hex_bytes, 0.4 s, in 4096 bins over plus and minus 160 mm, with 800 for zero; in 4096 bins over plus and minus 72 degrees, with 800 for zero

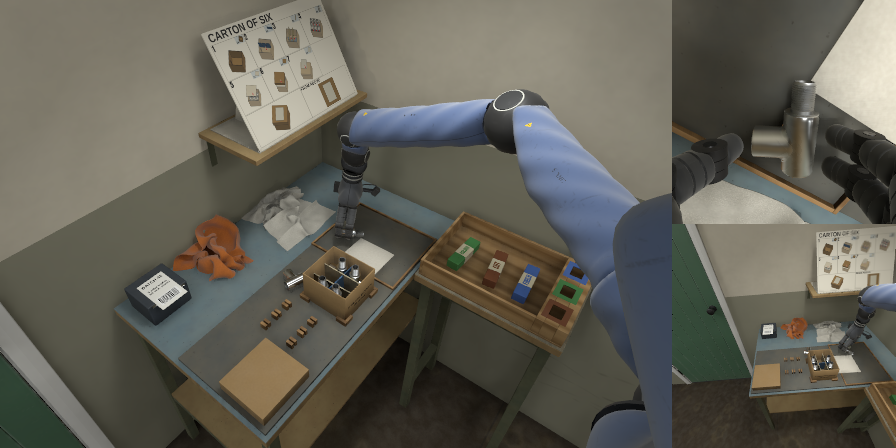R 30 940 1053, -9 100 0, -16 -2 -99, 71, tips 0 -48 177, 15 46 178, -15 45 178. Base. Camera 988, 0 67 75, 100 0 0

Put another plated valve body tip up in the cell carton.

80D7F88B6800800800897800800800800800800800800800800800800
